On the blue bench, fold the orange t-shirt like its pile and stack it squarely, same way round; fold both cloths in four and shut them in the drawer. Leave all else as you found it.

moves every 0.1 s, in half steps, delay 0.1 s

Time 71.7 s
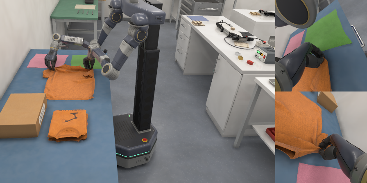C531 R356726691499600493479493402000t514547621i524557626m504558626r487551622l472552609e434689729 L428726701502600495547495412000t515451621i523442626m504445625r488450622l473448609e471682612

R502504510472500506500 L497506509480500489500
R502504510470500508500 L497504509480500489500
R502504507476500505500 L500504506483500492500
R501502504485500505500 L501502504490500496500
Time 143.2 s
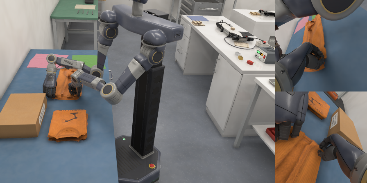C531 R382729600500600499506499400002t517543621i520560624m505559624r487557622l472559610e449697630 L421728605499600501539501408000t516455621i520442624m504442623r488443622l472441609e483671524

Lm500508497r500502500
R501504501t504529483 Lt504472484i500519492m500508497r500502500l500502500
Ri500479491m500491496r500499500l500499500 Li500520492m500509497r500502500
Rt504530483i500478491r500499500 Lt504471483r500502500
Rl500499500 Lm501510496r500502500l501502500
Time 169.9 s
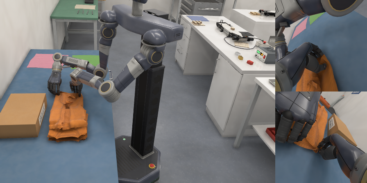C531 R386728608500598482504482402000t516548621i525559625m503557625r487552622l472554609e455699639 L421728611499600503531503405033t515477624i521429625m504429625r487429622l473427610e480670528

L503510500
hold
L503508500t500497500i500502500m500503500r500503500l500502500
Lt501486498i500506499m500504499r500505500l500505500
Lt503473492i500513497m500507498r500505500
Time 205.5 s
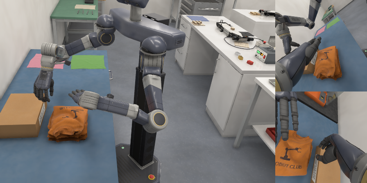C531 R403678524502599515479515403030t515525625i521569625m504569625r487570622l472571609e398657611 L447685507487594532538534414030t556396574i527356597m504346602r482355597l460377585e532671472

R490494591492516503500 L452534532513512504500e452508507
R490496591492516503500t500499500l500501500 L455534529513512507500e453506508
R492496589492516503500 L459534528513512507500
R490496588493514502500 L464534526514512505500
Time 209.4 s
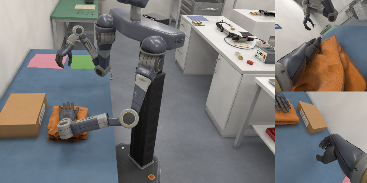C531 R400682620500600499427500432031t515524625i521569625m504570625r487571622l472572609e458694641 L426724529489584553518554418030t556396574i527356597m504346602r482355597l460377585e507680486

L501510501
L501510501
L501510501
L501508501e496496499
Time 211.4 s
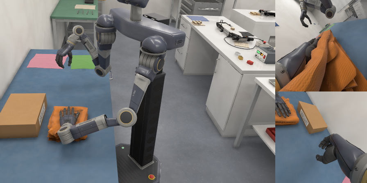C531 R400682620500600499427500432031t515524625i521569625m504570625r487571622l472572609e458694641 L426733530489584553518554418030t556396574i527356597m504346602r482355597l460377585e504681489

Lt500501500
hold
Lt499500500
hold
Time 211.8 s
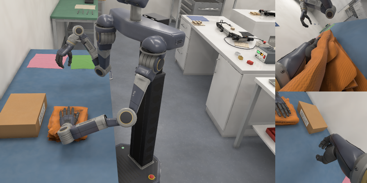C531 R400682620500600499427500432031t515524625i521569625m504570625r487571622l472572609e458694641 L426733530489584553518554418030t555396574i527356597m504346602r482355597l460377585e504681489

hold
L503502503t501500500
L503502506499500501500
L503504506496500501500
L503504506
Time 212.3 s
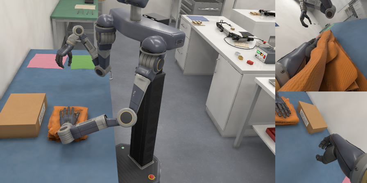C531 R400682619500600499427500432031t515524625i521569625m504570625r487571622l472572609e458694641 L426733530489585552518553417030t556396574i527356597m504346602r482355597l460377585e504681489

L502504507497500500500
L503504508496500499500
L503504508494500500500
L503504508t499500500
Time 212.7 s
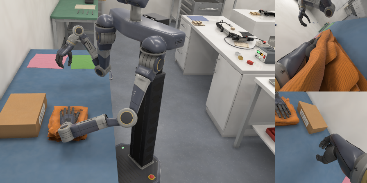C531 R400682619500600499427500431031t515524625i521569625m504570625r487571622l472572609e458694641 L426733531489586549518550416030t556396574i527356597m504346602r482355597l460377585e505681489

L503506508497500500500
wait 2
L503504503t499500501
hold
L503494503t498500501
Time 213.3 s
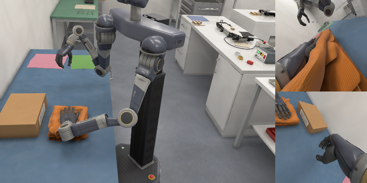C531 R400682619500600499427500432031t515524625i521569625m504570625r487571622l472572609e458694641 L426734532490587548518550415029t554396574i527356597m504346602r482355597l460377585e505681489

L503482503497500500500
L501464504t498500500
L503446503t498499500
L506434500497494500500t502500500e521492478
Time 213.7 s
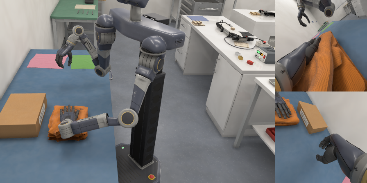C531 R400682620500600499427500432031t515524625i521569625m504570625r487571622l472572609e458694641 L426728532490587547518548414029t552396575i527356597m504346602r482355597l460377585e507681487

L510428498496486499500e536494477
L517426497494478497500t503501500
L528426497494472497500
L537426494494470497500
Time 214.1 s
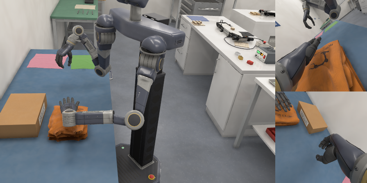C531 R400682620500600499427500432031t515524625i521569625m504570625r487571622l472572609e458694641 L428712532485590542530544416029t555396575i527356597m504346602r482355597l460377585e518681483

L545426491494470494500e568504493
L549432489494470494500e566500495
L551438488494470497500e564500500
L552446489494472497500e560502507
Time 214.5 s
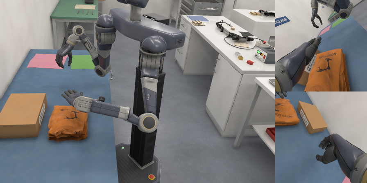C531 R400682620500600499427500432031t515524625i521569625m504570625r487571622l472572609e458694641 L438697529479592533551539423030t555396575i527356597m504346602r482355597l460377585e534682483

L552454489494472494500
L548464488494472494500
L542476488494472494500
L538484487496470493500
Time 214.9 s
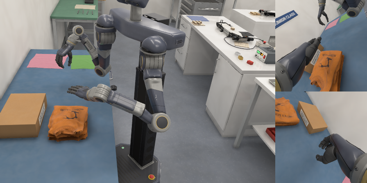C531 R400682620500600499427500431031t515524625i521569625m504570625r487571622l472572609e458694641 L448688526475594523568534435030t555396575i527356597m504346602r482355597l460377585e546683487

L535488487497470492500
L535490487497472492500
L535490487497472492500
L537490485497470489500
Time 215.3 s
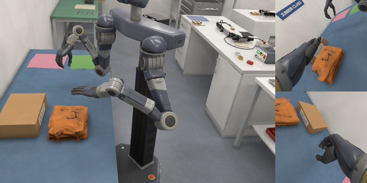C531 R400682619500600499427500432031t515524625i521569625m504570625r487571622l472572609e458694641 L456685522476596515583528452030t555396575i527356597m504346602r482355597l460377585e554684492

L535492484497470489500
L535494484497472492500
L534494482497472492500
L534494482497472492500
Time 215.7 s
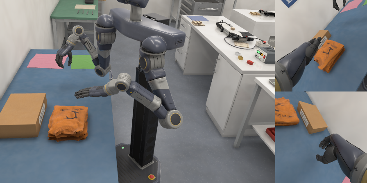C531 R400682619500600499427500431031t515524625i521569625m504570625r487571622l472572609e458694641 L463684518480598509594521472030t555396575i527356597m504346602r482355597l460377585e560684496

L534494482496472490500
L528496485497476492500
L515498490499486496500
hold
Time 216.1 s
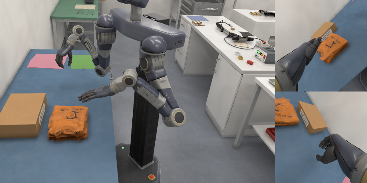C531 R400682619500600499427500431031t515524625i521569625m504570625r487571622l472572609e458694641 L470683514485599503598515491030t555396575i527356597m504346602r482355597l460377585e562684498

hold
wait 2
Lt501500500
Lt514512507i499506507m500504504r500501501
Lt523538524i497514514m500514512r501508508l501502502
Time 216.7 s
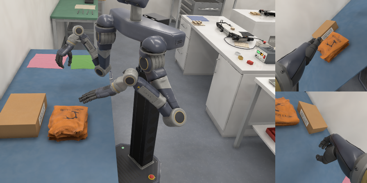C531 R400682619500600499427500432031t515524625i521569625m504570625r487571622l472572609e458694641 L470683514486599503599515491030t556397575i527357597m504346602r482355597l460377585e562684498

Lt509568540i495530523m500530519r503518516l504506507
Lt471588544i495531520m500534517r504523517l508512512
Lt441582527m500532511r504527515l510515514
Lt448552509i499511505r502517508l507510508
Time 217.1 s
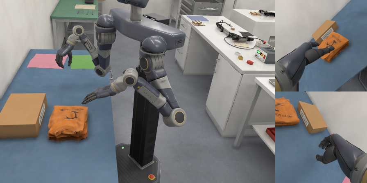C531 R400682619500600499427500432031t515524625i521569625m504570625r487571622l472572609e458694641 L470683514486599503599515491075t559473621i522388621m504380623r486375614l466385594e562684498

Lt471526498r501513505
Lt489509497l502503502
Ll501503502
hold
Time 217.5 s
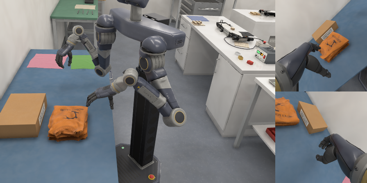C531 R400682619500600499427500432031t515524625i521569625m504570625r487571622l472572609e458694641 L470683514486599503599515491096t516511623i521394624m504393625r487392621l471394601e562684498

Ll501503502 B498496498
B495491496
B491486493
Ll500499500 B488481491
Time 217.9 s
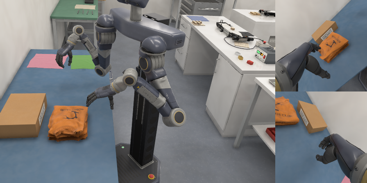C531 R400681623500600500427500432031t515524625i521569625m504570625r487571622l472572609e458694646 L469683517486599504598515491096t515512623i521394624m504393625r487392621l472397603e561684501

B485475488
Ll500498499 B482470486
B479466483
B477462481
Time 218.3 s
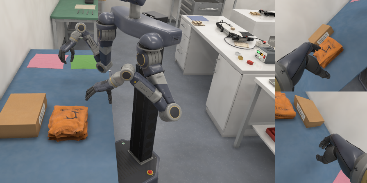C531 R400681641500600500424500435031t515524625i521569625m504570625r487571622l472572609e459694664 L465683533486599504598515487096t515512623i521394624m504393625r487392621l472396602e556684515

B474457480
B472453478
B470451476
B468448475
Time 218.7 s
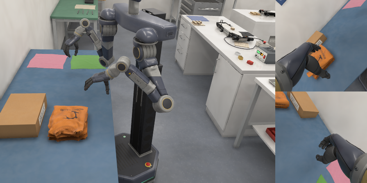C531 R402681672500600500420500440031t515524625i521569625m504570625r487571622l472572609e463694691 L459683559486599505597515480096t515512623i521394624m504393625r487392621l472395602e548684536

B466445474
B464443472
B463442471
B463441471
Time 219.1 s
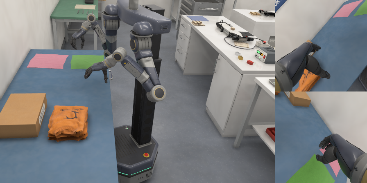C531 R407682710500600500415500447031t515524625i521569625m504570625r487571622l472572609e469694725 L454683593487599506595515472096t515512623i521394624m504393625r487392621l472395602e541684563

B463440471
B462439471
B462440471
B463441471
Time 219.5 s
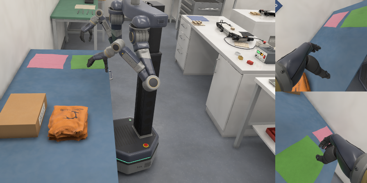C531 R416682751500600500411500455031t515524625i521569625m504570625r487571622l472572609e480694760 L453683630487599507592515463096t515512623i521394624m504393625r487392621l472395602e536684592

B464442471
B465443472
B466445474
B468448475
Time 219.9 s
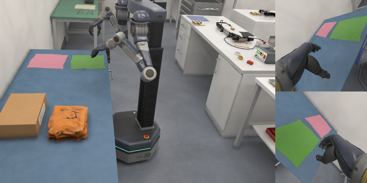C531 R429682790500600499407500463031t515524625i521569625m504570625r487571622l472572609e492694792 L454683666488599508588515455096t515512623i521394624m504393625r487392621l472395602e534684620

B470452476
B472455478
B475458480
B477462482
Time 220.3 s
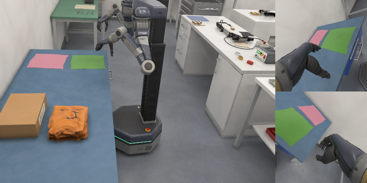C531 R441682820500600499405499470031t515524625i521569625m504570625r487571622l472572609e504694817 L458682695488599509585515449096t515512623i521394624m504393625r487392621l472395602e534684642

B480467484
B483471486
B486476489
B488482491
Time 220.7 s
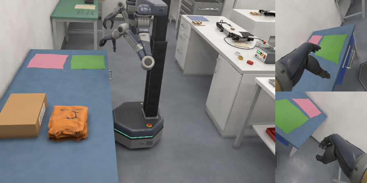C531 R451682840500600499403499475031t515524625i521569625m504570625r487571622l472572609e513694833 L462682714489599509582515445096t515512623i521394624m504393625r487392621l472395602e535684657

B492487494
B495492496
hold
hold
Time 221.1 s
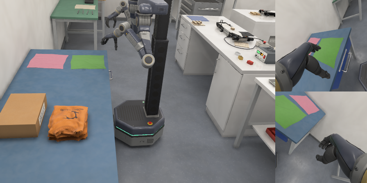C531 R455682847500600499403499476031t515524625i521569625m504570625r487571622l472572609e516694837 L463682721489599510581515444096t515512623i521394624m504393625r487392621l472395602e536684661

hold
hold
hold
hold
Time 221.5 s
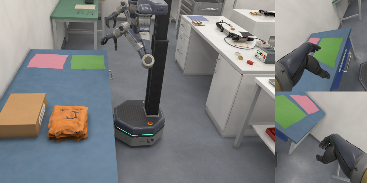C531 R455682846500600500403500476031t515524625i521569625m504570625r487571622l472572609e516694837 L463683720489599510581515444096t515512623i521394624m504393625r487392621l472395602e536684661

hold
hold
hold
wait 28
R493500487e489504495 L493500499500496500500t500499501i500501501m500502500r500502500l500501501
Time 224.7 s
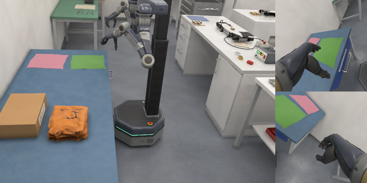C531 R455682846500600500403500476031t515524625i521569625m504570625r487571622l472572609e516694837 L463683720489599510581515444096t515512623i521394624m504393625r487392621l472395602e536684661

R480500472t500499500i500501500m500501500l500501500e477506489 L483500497499492499500t500496502i500504501m500505500r500505500l500503502
R465502455500502500500 L470502496499488496500i500504501m500505500r500506500l500503502
R455504443 L459504494499484496500t500492501i500507501m500505500r500506500
R448508430500502500500 L453508494497480494500t500495500i500506500m500505500r500506500l500503502
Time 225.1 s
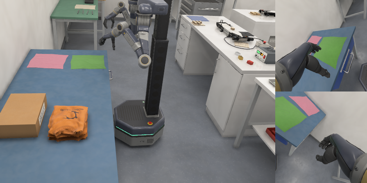C531 R447682837500600499403500477032t515523625i521570625m504571625r487571622l472573609e511695835 L457683719491599508587512451093t515507625i521399625m504398625r487399621l472398604e527685660

R445512425i500501500m500501500r500501500 L449512495497478494500t500496500i500505500m500508500r500506500l500507503
R446516423501502501500 L449516495496478496500t500496500i500504500m500505500r500506500l500508504
R446520423501504501500t501499500l500501500 L452518495496478496500t500491500i500505500m500508500r500506500l500505502
R449522423 L453520497497478494500t500495500i500505500r500506500l501506502
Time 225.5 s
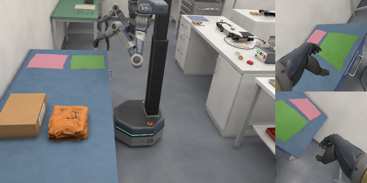C531 R434686820501600501402501479033t515523625i521571625m504571625r487572622l472573609e505695833 L445687718495600504594506466079t515500625i521406626m505406625r487406621l472406607e514684661

R451524425499502501500t500499500r500501500 L453522497496478496500t500493500i500508500m499508500r500506500l501509502
R452528426499502501500e473496502 L455524495496478496500i500505500r500506500
R453528427 L456526497499478496500t500492500i500508500m500508500r500509500l500507501
R456530427500504503500 L459530496497478497500t500497500i500502500m500501500r500506500l500502500
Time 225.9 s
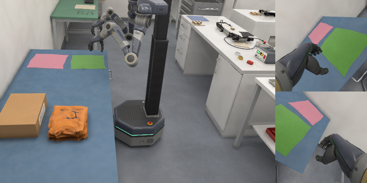C531 R423692803501600500402501480034t515522625i521571625m504571625r487572622l472574609e498695834 L434693717499600501599501483063t515493625i521414625m504414625r487415621l473415609e505684663

R458534426 L459532496499476499500t501485499i500508500m500504499r500505500l500502500
R459540427499504501500 L460540498500476500500t500495500i500505500m500505500r500505500l500504500e482504513
R461548431500506500500 L463546498500476500500t500494500i500508500m500509500r500505500e489506514
R466550437500506500500 L467548499500478500500t499497500i500505500m500505500r500505500l500504500
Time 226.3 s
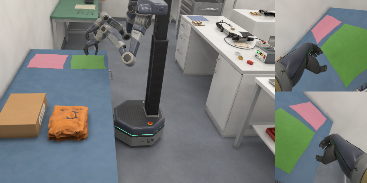C531 R414701787501600501401501484034t515522625i521571625m504571625r487573622l472574609e489694832 L425702716501600500600499502048t515484624i521422625m504421625r488422621l473420609e501685666

R472546445499504501500 L472546501499482501500i500505500m500505500r500505500l500504500
R481538459 L482536499499486501500t500497500i500504500m500505500r500505500l500504500
R488526475499502501500 L489524500500490503500t500499500i500502500m500501500r500503500l500504500
R496512487 L496512499t501488498i500507499m500503499
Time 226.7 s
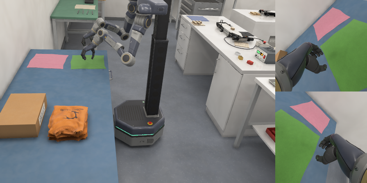C531 R409710777500600500401500486034t515522625i521571625m504571625r487573622l472574609e486693829 L420710716500600500599500513039t515481624i521427625m504426625r488427621l473424609e501687670

L500502500500498500500t500498500i500501500m500502500
Lt500493499i500505499m500503500
Lt500504501i500498501m500501501
Li500498500
hold
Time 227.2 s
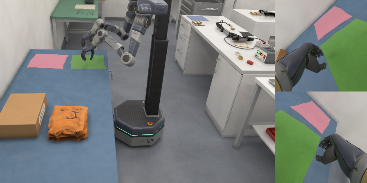C531 R409710777500600500401500486034t515522625i521571625m504571625r487573622l472574609e486693829 L420711716500600500599500514031t515475624i521430625m504428625r488427621l473425609e501687670

R503500503 L503498503t500502500
hold
R503498503
L501500501
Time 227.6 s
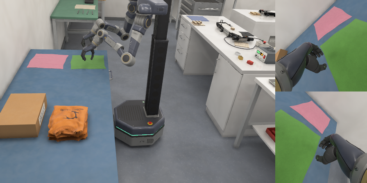C531 R409710777500600500401500486034t515522625i521571625m504571625r487573622l472574609e486693829 L420710716500600500599500514035t515478624i521428625m504428626r488427621l473425609e501687670

hold
hold
R501510501 L500508500
R501522501 L500522500
R500536500e517506497 L500536500
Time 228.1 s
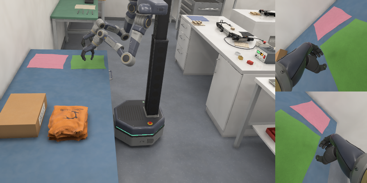C531 R409712777500600500401500486034t515522625i521571625m504571625r487573622l472574609e488694829 L419712716500600500599500514035t515478624i521428625m504428626r488427621l473425609e502688671

R501548499e524508495 L497546500
R503552500501502501500 L497552500e517508505
R501550501 L497550500e517506505
R500540500 L499540499e513506507
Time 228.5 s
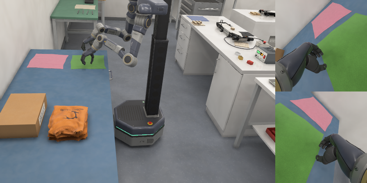C531 R409723777500600501401500487034t515522625i521571625m504571625r487573622l472574609e494696827 L419723716500600500599500514035t515479624i521428625m504428626r488427621l473425609e506690673

R501526501 L500526500e507506504
R503514500 L501512501
hold
hold
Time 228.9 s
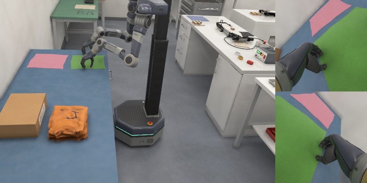C531 R409728777500600501401500487034t515522625i521571625m504571625r487573622l472574609e496697826 L418728716500600500599500514035t515479624i521428625m504428626r488427621l473425609e507690673

hold
L501500501
R501502501 L501504501
R501504501 L500506500
R501504501 L501506499
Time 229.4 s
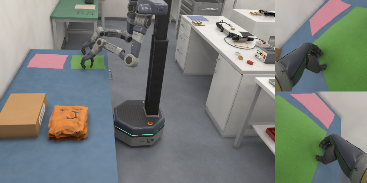C531 R408728777500600501401500487034t515522625i521571625m504571625r487573622l472574609e496697825 L418729717500600500599500514035t515479624i521428625m504429625r488427621l473425609e507691673

R503504500 L503508500m500499500
hold
Rt500499500m500501500
R500506500 Lm500499500
Rt500503500i500498500m500499500r500493500l500494500 Lt500496500i500502500m500501500r500506500l500505500
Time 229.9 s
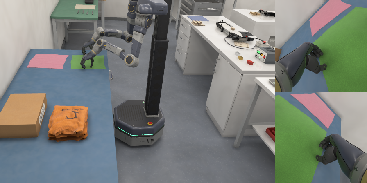C531 R408729777499600501401499487034t515522624i521571625m504572625r487573622l472574609e496697825 L418729717500600500599500514035t515478624i521428625m504428625r488427621l473425609e507691674

Rt501509498i500495499m500497499 Lt501484497i500508499m500504500
R501504501t501515497i500493498m500496499 Lt502472492i500514497m500507498
Rt502515496i500493498m500496499l501498500 L501506499t503472491i500515496m500508498r500503500l500503500
Rt502518495i500491498m500495499r500499500l501498500 Li499511497m500507498r500504500l500505500
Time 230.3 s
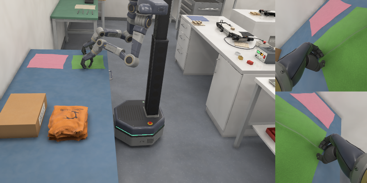C531 R408729777500600501401500487017t516535622i521565624m504568624r487566622l472568609e496697825 L418729717500600500599500514002t517455618i521440623m504436623r488433621l472431609e507691674

R503502500t501513496i500492499m500496500r500498500 L503504500500500500500t500497500i500504500m500504501r500505500l500506500
R503504500t498487504i500505502m500502502r500503500l500503500 Lt499503502i500502500m500501501r500505500
R503504500t498481505 L504506499t499506503i500501501m500500502r500504500l500504500
R501500501t498481505i500510503m500505503 L500500500500500500500t499506503m500500501r500504500l500504500
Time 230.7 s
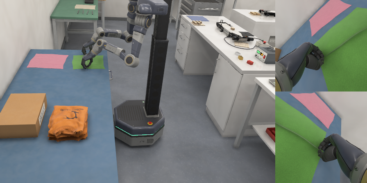C531 R408729777499600501401499487016t515534623i521563624m504565624r487567622l473569609e497697825 L418729717499600500599501514001t516456620i521441623m504439623r488439621l472437609e508691674

Ri500508502m500505502
Rt500494501i500506501 Lt500500501i500501500m500501500r500502500
Rt500495501 Li500501500r500502500l500501500
Li500501500m500501501l500501500
Rt500498500i500501500m500501500r500495500l500495500 Lt500498499i500502500l500502500
